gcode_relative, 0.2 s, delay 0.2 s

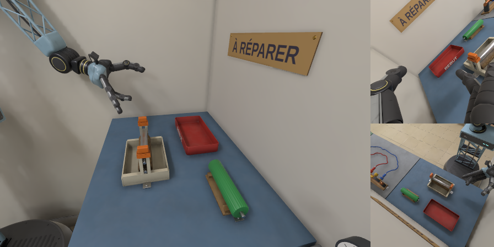R 666 238 224, 92 -26 -29, -39 -68 -62, 122, tips 0 -75 176, 30 125 157, 0 70 178, -30 125 157. Camera 736 -490 405, 18 87 -46, 98 -20 2

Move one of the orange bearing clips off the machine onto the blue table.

G91 G1 X6.9 Y-20.3 Z3.6 A18.8 B-2.3 C-11.4 S94.8
M100 (thumb) 0.0 4.3 0.1
M100 (middle) 0.0 -7.5 0.0
